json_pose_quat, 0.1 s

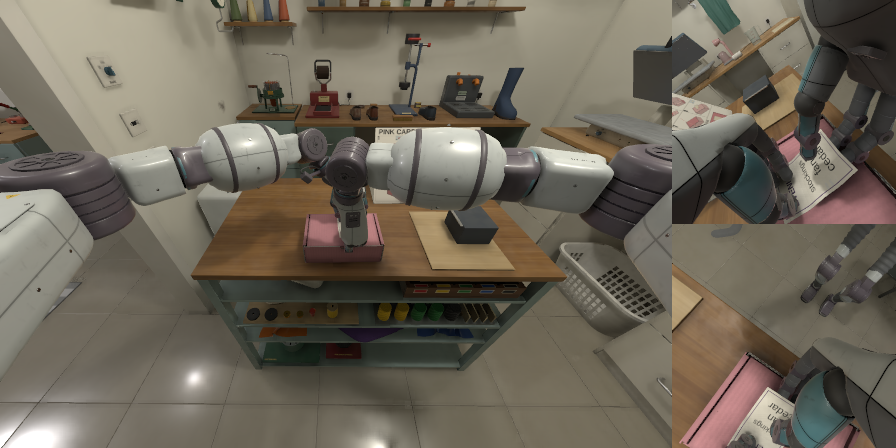R 723 -47 931, 71 3 -71, -70 -5 -71, 23, tips 21 37 153, 30 80 155, 6 81 155. L 802 -39 915, 0 1 -100, -3 100 1, 18, tips 22 -38 153, 30 -77 155, 6 -77 154. Base. Head 0 40. Camera 230 0 1364, 77 0 -64, 0 -100 0
{"right": {"position": [0.723, -0.047, 0.931], "rotation": [0.274, -0.671, 0.634, -0.268], "gripper": 0.023, "thumb": [0.021, 0.037, 0.153], "index": [0.030, 0.080, 0.155], "middle": [0.006, 0.081, 0.155]}, "left": {"position": [0.802, -0.039, 0.915], "rotation": [0.002, -0.013, 1.000, 0.003], "gripper": 0.018, "thumb": [0.022, -0.038, 0.153], "index": [0.030, -0.077, 0.155], "middle": [0.006, -0.077, 0.154]}, "base": [0.000, 0.000, 0.000], "head": [0.000, 0.699]}

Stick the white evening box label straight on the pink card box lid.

{"right": {"position": [0.704, -0.047, 0.933], "rotation": [0.273, -0.673, 0.633, -0.267], "gripper": 0.024, "middle": [0.006, 0.084, 0.155]}, "left": {"position": [0.803, -0.038, 0.903], "rotation": [0.001, -0.011, 1.000, 0.004], "gripper": 0.019, "thumb": [0.019, -0.039, 0.153], "index": [0.030, -0.079, 0.155], "middle": [0.006, -0.079, 0.155]}}
